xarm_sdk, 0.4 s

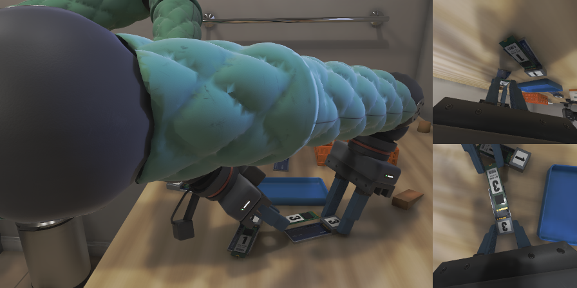R 898 78 16, -32 -12 -94, -35 94 0, 34. L 790 38 44, 67 29 -68, -39 92 1, 21. Base. Camera 723 -441 359, -4 93 -37, 100 4 -2
right.set_servo_cartesian([897.6, 77.6, 16.3, 180.0, -20.2, -159.4])
right.set_gripper_position(263)
left.set_servo_cartesian([789.8, 38.4, 44.4, 179.0, 47.0, -157.9])
left.set_gripper_position(162)
base.move(0.0, 0.0, 0.0)

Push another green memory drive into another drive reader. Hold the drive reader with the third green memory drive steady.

right.set_servo_cartesian([897.4, 77.4, 16.8, 179.9, -20.2, -159.4])
right.set_gripper_position(0)
left.set_servo_cartesian([792.8, 34.9, 21.1, 179.7, 47.9, -159.5])
left.set_gripper_position(0)
base.move(0.0, -0.1, 0.0)
